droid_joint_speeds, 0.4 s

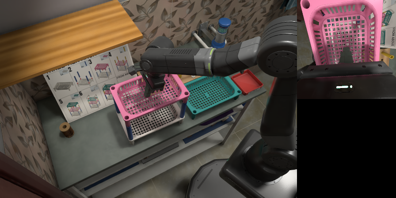R joints -18 29 81 12 61 126, 560 137 235, 9 22 -97, 92 -40 0, 0. Torso joints 461. Camera 189 515 1000, 38 -40 -83, -74 -67 -2

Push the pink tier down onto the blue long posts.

[0.00, 0.07, 0.07, 0.02, -0.13, -0.04, 1.00, 0.000]
